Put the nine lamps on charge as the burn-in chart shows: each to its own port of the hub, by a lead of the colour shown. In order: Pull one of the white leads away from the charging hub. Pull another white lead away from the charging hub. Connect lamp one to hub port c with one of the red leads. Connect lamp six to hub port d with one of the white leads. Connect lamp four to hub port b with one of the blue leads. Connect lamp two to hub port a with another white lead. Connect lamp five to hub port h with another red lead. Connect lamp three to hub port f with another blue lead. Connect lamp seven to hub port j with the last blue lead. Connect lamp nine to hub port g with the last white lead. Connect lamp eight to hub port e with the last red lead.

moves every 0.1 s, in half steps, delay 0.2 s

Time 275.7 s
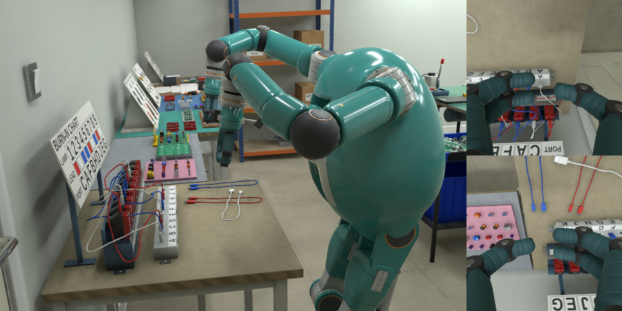C517 R477589643483598498514500401019t500481630i512517631m488518631e526526708 L492589528481598496507498400020t500519629i512482631m488482630e538558469

L500500500500498500500
hold
hold
B500499500
B500495500
B499489500
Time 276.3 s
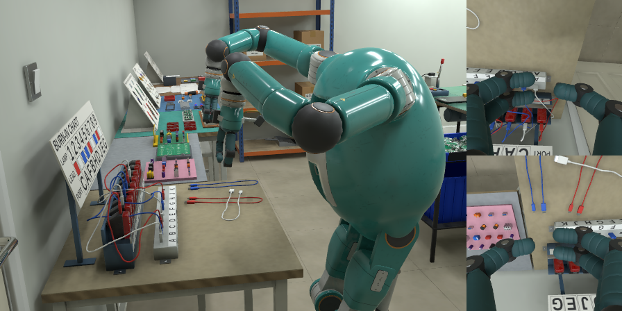C517 R477589643482598498514500401019t500481630i512517631m488518631e526526708 L493589528483599497514500401020t500519629i512482631m488482630e539555468

B499483500
B499479501
B499475501
B498471501
B498468501
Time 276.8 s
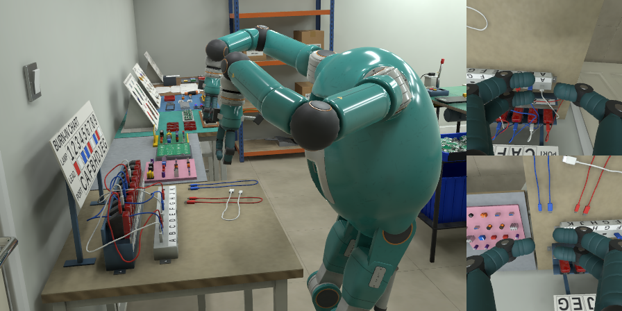C517 R477589650482598498514500401019t500481630i512517631m488518631e525526715 L493589534483599497514500401020t500519629i512482631m488482630e539555475

B498466501
B498465500
B498464500
B498465501
B498466501
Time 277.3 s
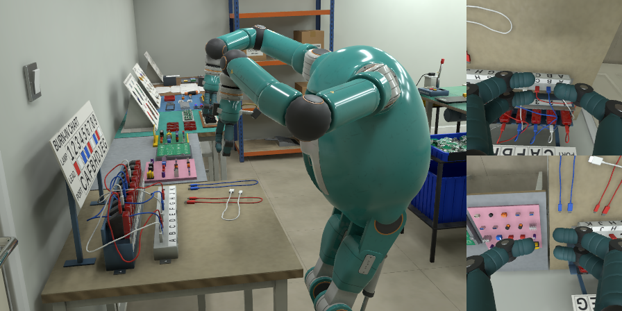C517 R475589667483598498514500401019t500481630i512517631m488518631e524526733 L492589552483599497514500401020t500519629i512482631m488482630e538555492

B499468501
B499471501
B499475501
L500500498 B499479500
B499483500
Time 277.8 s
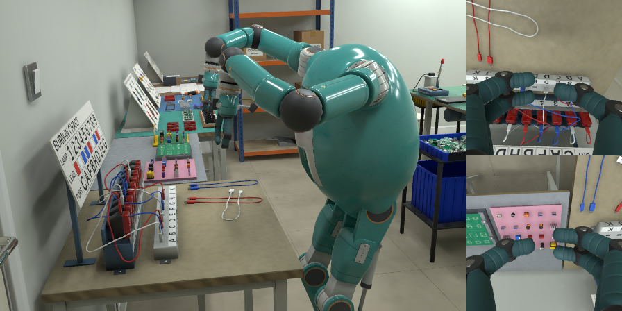C517 R474589685483598498515500401019t500481630i512517631m488518631e522526751 L490589570483599497515499401020t500519629i512482631m488482630e537555510

B499488500
B499494500
hold
hold
hold
